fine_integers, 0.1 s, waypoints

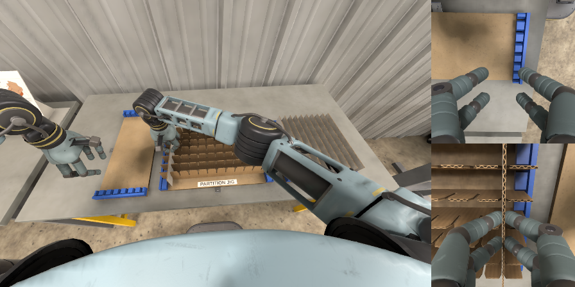R 449 157 84, -1 0 -100, -2 100 0, 0, tips 19 -6 131, 19 8 131, -19 7 130, -19 -7 130. L 340 356 181, 0 0 -100, -100 -2 0, 34, tips 19 25 131, 19 -25 131, -19 -25 131, -19 25 131. Base. Head -4 57. Camera 123 -2 594, 54 -4 -84, -7 -100 0
44913,15732,8442,368,-31353,58,0,1855,-586,13053,1857,754,13057,-1857,695,13033,-1857,-660,13025,33958,35635,18100,-22393,22025,59,3440,1882,2546,13105,1857,-2514,13080,-1857,-2544,13079,-1857,2536,13109,0,0,0,-702,9973

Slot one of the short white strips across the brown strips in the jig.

44819,15680,6851,375,-31364,38,0,1858,621,12457,1857,-1050,12149,-1857,-1086,12033,-1857,1054,12107,33956,35634,18109,-22302,22102,29,3436,1883,2551,13101,1857,-2525,13074,-1857,-2555,13073,-1857,2547,13103,-29,5,2,-851,9973
